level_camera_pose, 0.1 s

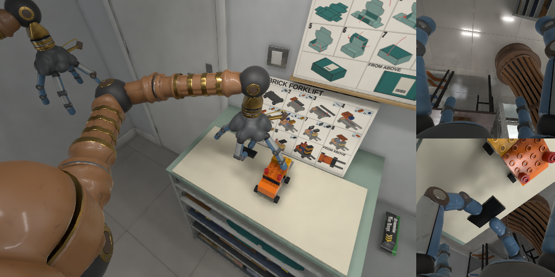R 91 584 493, -1 100 0, -59 -1 -81, 25, tips 0 -22 163, 132 0 168, 0 22 163, -132 0 168. L -550 413 689, 0 100 0, 96 0 29, 195, tips 0 110 179, 110 0 179, 0 -110 179, -110 0 179. Base. Camera 748, -6 71 70, 100 9 0
R523646373499600500441499419025t500500500i500500500m500500500r500500500 L363603422500600500596500529195t500500500i500500500m500500500r500500500 B500500500

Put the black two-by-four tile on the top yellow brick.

R538647371499600500441500419010t500502498m500496498
